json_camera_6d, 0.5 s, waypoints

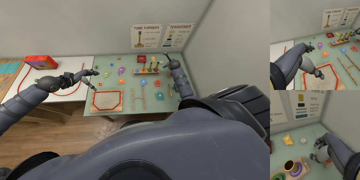R 273 -216 797, -27 8 96, 76 -60 27, 17, tips 15 24 124, 15 70 126, 6 44 74, -9 40 66, -21 39 60. L -245 -57 568, 56 34 76, 4 90 -43, 96, tips 15 12 123, 21 -106 124, 4 -106 125, -13 -107 122, -28 -104 102. Base. Camera 1500, 0 -43 -90
{"right": {"position": [0.273, -0.216, 0.797], "rotation": [-0.593, -0.799, -0.100, 0.756, -0.596, 0.270], "gripper": 0.017, "thumb": [0.015, 0.024, 0.124], "index": [0.015, 0.070, 0.126], "middle": [0.006, 0.044, 0.074], "ring": [-0.009, 0.040, 0.066], "little": [-0.021, 0.039, 0.060]}, "left": {"position": [-0.245, -0.057, 0.568], "rotation": [0.826, -0.275, -0.492, 0.042, 0.901, -0.432], "gripper": 0.096, "thumb": [0.015, 0.012, 0.123], "index": [0.021, -0.106, 0.124], "middle": [0.004, -0.106, 0.125], "ring": [-0.013, -0.107, 0.122], "little": [-0.028, -0.104, 0.102]}, "base": [0.000, 0.000, 0.000]}

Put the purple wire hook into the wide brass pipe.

{"right": {"position": [0.320, -0.237, 0.825], "rotation": [-0.132, -0.991, -0.012, 0.990, -0.132, 0.054], "gripper": 0.017, "thumb": [0.015, 0.025, 0.124], "index": [0.015, 0.070, 0.125], "middle": [0.006, 0.044, 0.074], "ring": [-0.009, 0.040, 0.066], "little": [-0.021, 0.039, 0.059]}, "left": {"position": [-0.245, -0.057, 0.568], "rotation": [0.825, -0.277, -0.492, 0.041, 0.899, -0.437], "gripper": 0.096, "thumb": [0.015, 0.012, 0.123], "index": [0.021, -0.106, 0.124], "middle": [0.004, -0.106, 0.125], "ring": [-0.013, -0.107, 0.122], "little": [-0.028, -0.104, 0.102]}, "base": [0.000, 0.000, 0.000]}
